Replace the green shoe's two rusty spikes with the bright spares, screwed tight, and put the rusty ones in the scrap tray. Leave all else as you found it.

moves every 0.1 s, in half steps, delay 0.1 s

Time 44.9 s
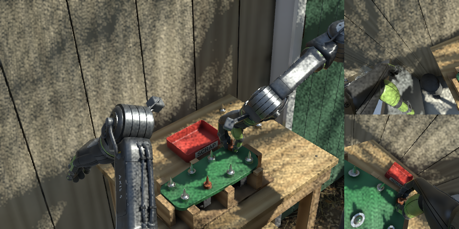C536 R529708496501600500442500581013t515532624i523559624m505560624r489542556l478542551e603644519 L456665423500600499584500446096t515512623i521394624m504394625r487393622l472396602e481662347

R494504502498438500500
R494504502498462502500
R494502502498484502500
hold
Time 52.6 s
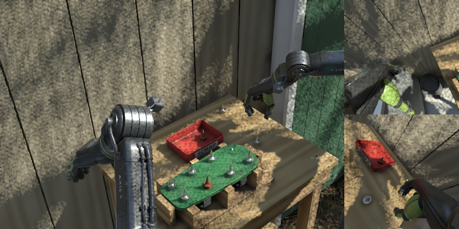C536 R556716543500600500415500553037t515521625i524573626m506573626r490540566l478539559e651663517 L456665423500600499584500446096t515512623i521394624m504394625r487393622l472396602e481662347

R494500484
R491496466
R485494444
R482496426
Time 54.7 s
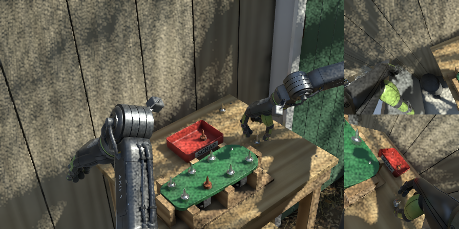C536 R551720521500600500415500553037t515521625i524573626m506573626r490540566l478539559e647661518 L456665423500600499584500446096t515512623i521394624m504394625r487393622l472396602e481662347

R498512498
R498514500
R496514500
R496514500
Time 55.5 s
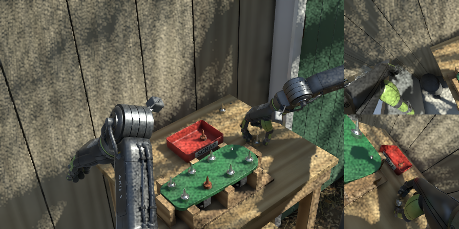C536 R552724521500600500415500553037t515521625i524573626m506573626r490540566l478539559e646662519 L456665423500600499584500446096t515512623i521394624m504394625r487393622l472396602e481662347

R496514500
R498512498
R498502500
hold
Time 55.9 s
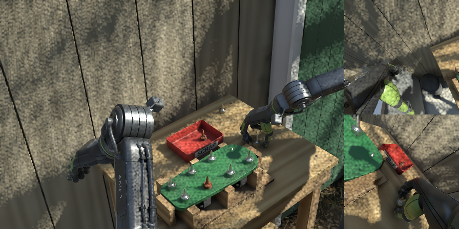C536 R551726521500600500415500553037t515521625i524573626m506572625r490540566l478539559e645662519 L456665423500600499584500446096t515512623i521394624m504394625r487393622l472396602e481662347

hold
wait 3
R498502500t500503500i500496500m500497500
R500502502t500512500i500487500m500487500
Rt500512500i500487500
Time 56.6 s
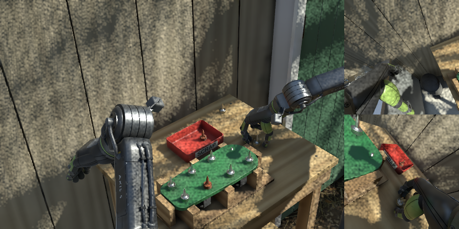C536 R551726521500600500415500553036t515521625i524572626m506572626r490540566l478539559e646662519 L456665423500600499584500446096t515512623i521394624m504394625r487393622l472396602e481662347

Rt500504499i499498499m500498499
R496502500500498500500t501508498i499496498m500497498r500500499
Rt502517494i499492497m500492496r500500497l501500498
Rt503524491i498487496m499487495
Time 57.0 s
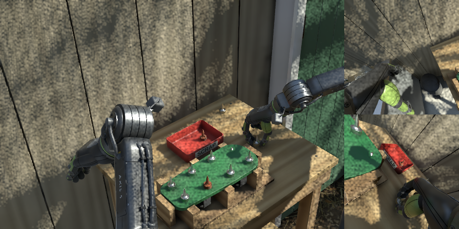C536 R552726522500600500415500553018t515531624i523563625m506564625r490540566l478539559e646662519 L456665423500600499584500446096t515512623i521394624m504394625r487393622l472396602e481662347

R498498498500498500500t501516495i499491498m499492497r500500497l501500497
R498480498t501514495r500500497
R494460496500498500500l501500498
R477440477500496500500t502515495r500500497l500500498
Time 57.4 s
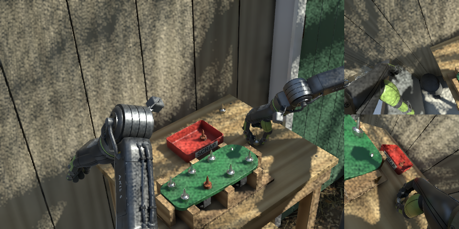C536 R552724522500600500414500552013t515533624i524561625m506561624r490540562l479539556e647662518 L456665423500600499584500446096t515512623i521394624m504394625r487393622l472396602e481662347

R459426457500494498500
R445426443500494498500i498492497r500501497l500500498
R439434437
R438442433500496500500r500501498l500501498
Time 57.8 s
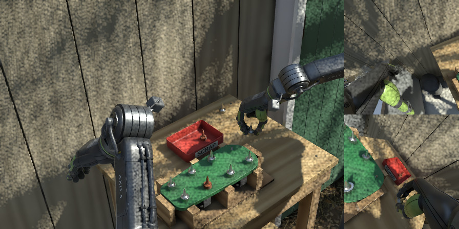C536 R546711515500600500413500549013t515533623i524561625m506561624r490540559l479539554e639656520 L456665423500600499584500446096t515512623i521394624m504394625r487393622l472396602e481662347

R438450433500494500500t502516495i498491497r500501498
R443470441500494500500t501515495i499492497
R453492453500496500500r500501499l500501499
R473512473r499501499
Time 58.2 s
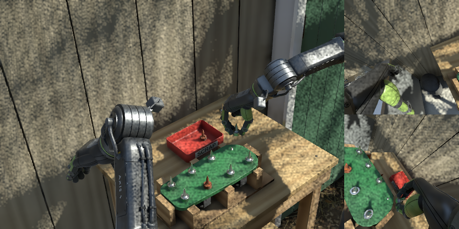C536 R532698499500600500411500545013t515533623i524561625m506561624r490541557l478540552e622647521 L456665423500600499584500446096t515512623i521394624m504394625r487393622l472396602e481662347

R490524492498498500500
R498520500
hold
hold
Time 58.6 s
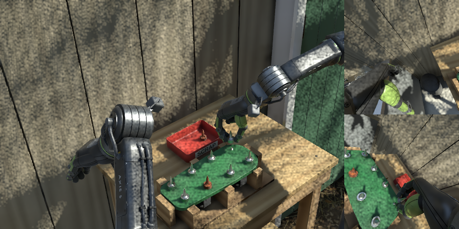C536 R529701496500600499410500544013t514533623i524561625m506561624r490542556l478541551e618647521 L456665423500600499584500446096t515512623i521394624m504394625r487393622l472396602e481662347

hold
R498504500
R498510500
R498514498
R500514498
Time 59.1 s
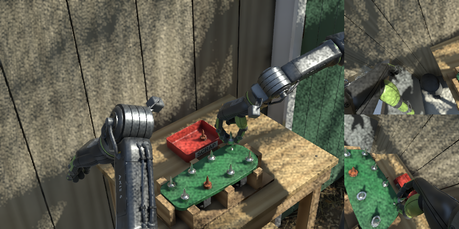C536 R529702496500600499410500544013t514533623i524561625m506561624r490542556l478541551e618647521 L456665423500600499584500446096t515512623i521394624m504394625r487393622l472396602e481662347

R500512498
R498512500
R498514500
R498514500
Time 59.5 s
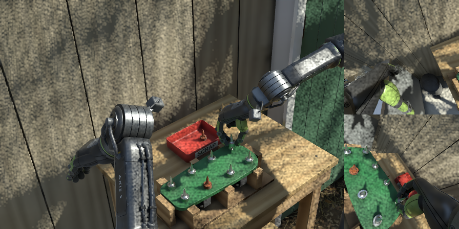C536 R529704496500600499410500544013t514533623i524561625m506561624r490542556l478541551e618648521 L456665423500600499584500446096t515512623i521394624m504394625r487393622l472396602e481662347

R498512500
R496512500
R496514498
R496514498t503515495i498491497r500501500l500501499
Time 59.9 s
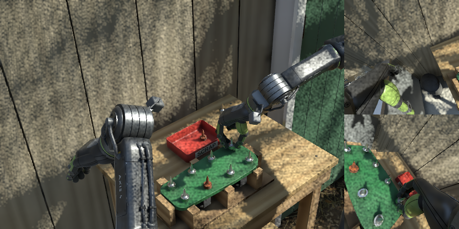C536 R529707496500600499410500544013t514533623i524561625m506561624r490542556l478541551e618649522 L456665423500600499584500446096t515512623i521394624m504394625r487393622l472396602e481662347

R498514500
R496512500
R496502500t503519493i498491497m500493497
Rt503520493
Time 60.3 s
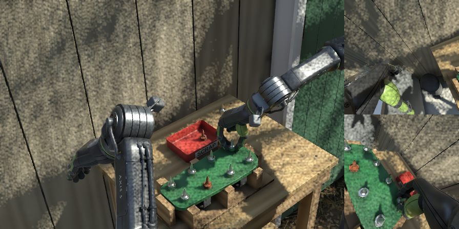C536 R529708496500600500410500544013t515532624i524560624m505561624r490543556l478542551e617650522 L456665423500600499584500446096t515512623i521394624m504394625r487393622l472396602e481662347

hold
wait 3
R498504500502504500500t503523491i498489496m500491496
R498504500502514500500
R496504500500526498500m500491497
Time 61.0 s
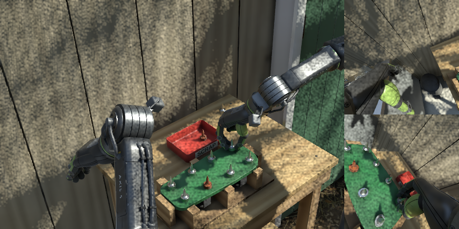C536 R529708496500600500411500545013t515532624i524560625m506561624r490543556l478542551e617650522 L456665423500600499584500446096t515512623i521394624m504394625r487393622l472396602e481662347

R496506502500540498500t503521492m500492497
R496506502500556500500t503517495i498491497m501494498
R496506502500574500500t503519493m500493497
R496504502500586498500t503523491i498489496m500492496
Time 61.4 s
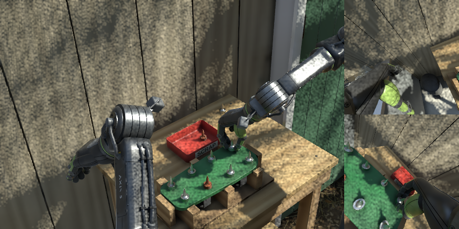C536 R529708496500600500428500569013t515532624i524560624m506561624r490543556l478542551e610648521 L456665423500600499584500446096t515512623i521394624m504394625r487393622l472396602e481662347

R496504502502592498500
R496506504502594498500
R498506504502592498500m500492497
R498504504500592498500
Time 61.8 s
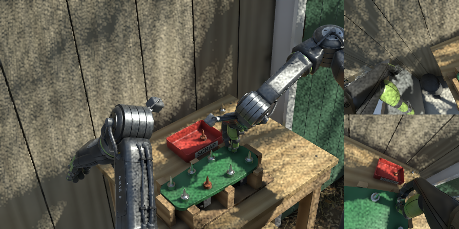C536 R529708496500600500486500599013t514532624i524559624m506560624r490543556l478542551e591646516 L456665423500600499584500446096t515512623i521394624m504394625r487393622l472396602e481662347

R498504504500592498500
R498506504502592498500
R498506502502592498500t506524491
R500506502500592498500
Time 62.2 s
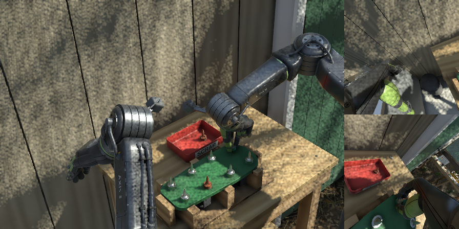C536 R529708496500600500553500585013t513532624i524559624m507561624r490543556l478542551e579649510 L456665423500600499584500446096t515512623i521394624m504394625r487393622l472396602e481662347

R500506502500592500500
R500504502500592500500
R498506500500592500500
R498506500500592498500
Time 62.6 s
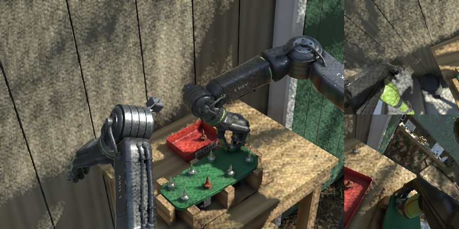C536 R529708496500600500592500540013t514532624i524559624m507561624r490543556l478542551e574648507 L456665423500600499584500446096t515512623i521394624m504394625r487393622l472396602e481662347

R498506500500590498500
R500506500500592500500
R500506500500592502500
R498506500498592500500
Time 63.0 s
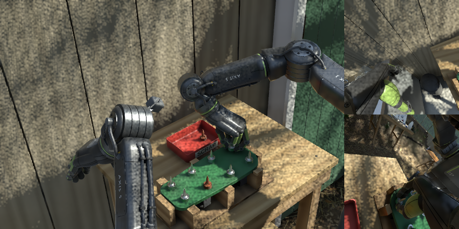C536 R529708496500600501593500464013t514532624i524559624m507561624r490543556l478542551e575651509 L456665423500600499584500446096t515512623i521394624m504394625r487393622l472396602e481662347

R498506498498592500500
R498506498500592500500
R498506498500592500500
R496506498500592500500
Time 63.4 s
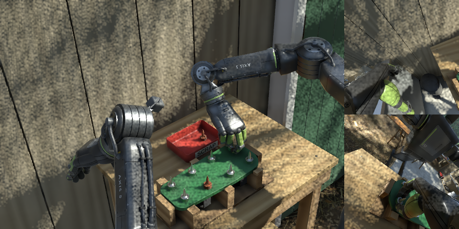C536 R529708496500600501549500413013t514532624i524559624m507561624r490543556l478542551e585653515 L456665423500600499584500446096t515512623i521394624m504394625r487393622l472396602e481662347

R496506498500594500500
R496506498500594500500
R496504498500588500500
R496504498500570502500
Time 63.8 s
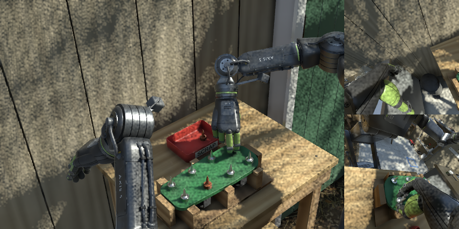C536 R529708496501600501482501402013t515532624i524560624m507561624r490543556l478542551e602653521 L456665423500600499584500446096t515512623i521394624m504394625r487393622l472396602e481662347

R496506498498550502500
R494504498498526502500
R494504498500508500500
hold
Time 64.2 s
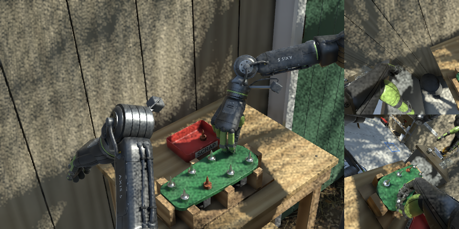C536 R529708496500600500446500416013t515532624i524560624m507561624r490543556l478542551e612652522 L456665423500600499584500446096t515512623i521394624m504394625r487393622l472396602e481662347

hold
R496502500500500500500
hold
hold
hold
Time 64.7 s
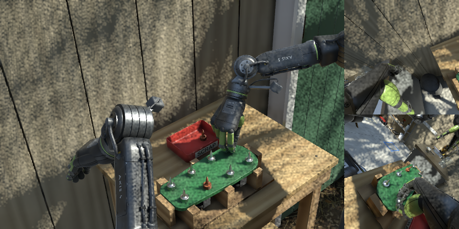C536 R529708496500600500445500416013t515532624i524560624m507561624r490543556l478542551e612652522 L456665423500600499584500446096t515512623i521394624m504394625r487393622l472396602e481662347

hold
Rt506524491i497489496
hold
hold
R498504498500496500500t503521492i498489496
